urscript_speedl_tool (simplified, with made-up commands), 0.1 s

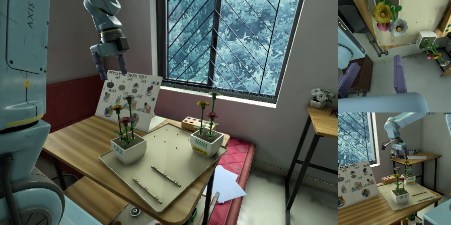R -152 98 570, 21 97 -7, 51 -5 86, 72. Camera 1232, 0 40 92, 100 0 0

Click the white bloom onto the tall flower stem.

halt
